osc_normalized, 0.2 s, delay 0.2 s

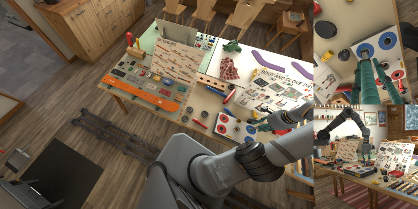R 528 -238 97, 0 0 -100, -89 -45 0, 44. Base. Camera -10 204 827, 35 25 -90, 58 -81 0

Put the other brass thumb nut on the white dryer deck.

[-0.008, -0.259, -0.056, -0.006, -0.003, 0.381, 0.31, 0.000, 0.000, 0.000]
